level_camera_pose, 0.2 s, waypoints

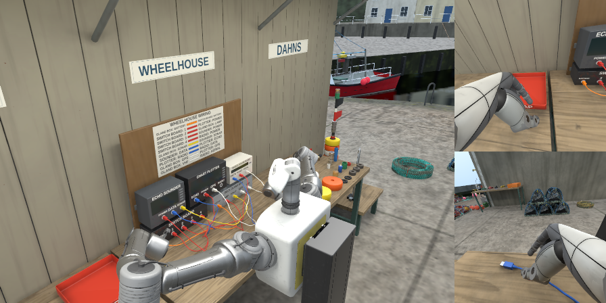R 411 1110 1712, 50 77 41, 63 0 -77, 16, tips 15 28 134, 16 74 136, 7 47 80, -11 43 71. L -345 915 1038, 12 91 40, 96 0 -29, 16, tips 15 -28 134, 16 -74 135, 7 -47 80, -11 -44 71. Base. Camera 1168, -1 38 92, 100 3 0
R603778678550577541563500423016t500500500i500500500m500500500r500500500 L414729510512591540596500471016t500500500i500500500m500500500r500500500 B500500500

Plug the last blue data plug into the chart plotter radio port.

R608780682549577541563500423017i499500500m500500499 Lm500501499r500500499
